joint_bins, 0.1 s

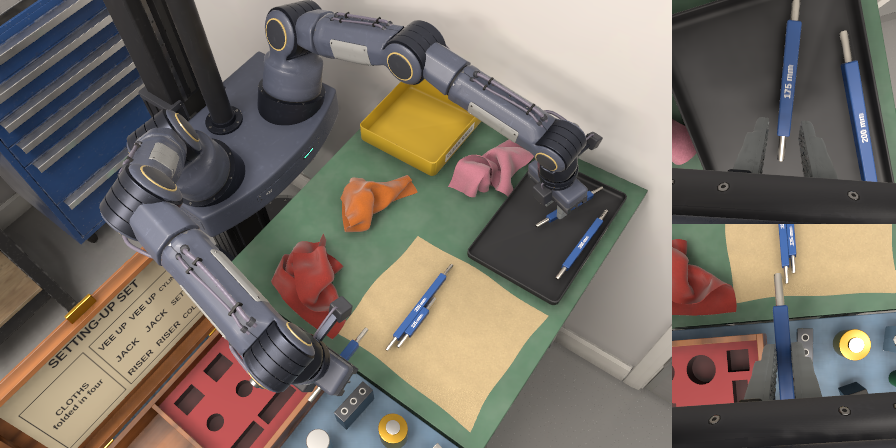R joints 22 47 17 46 -10 89 -100, 598 -335 171, 0 38 -93, 100 0 0, 13. L joints -8 76 -20 25 -13 77 74, 713 216 48, 8 20 -98, 93 -36 0, 28. Torso joints 525. Camera 889 -548 1091, -41 38 -83, 78 62 -10

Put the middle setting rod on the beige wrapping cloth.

128 128 128 128 128 128 128 0 128 129 128 129 128 127 128 65 128
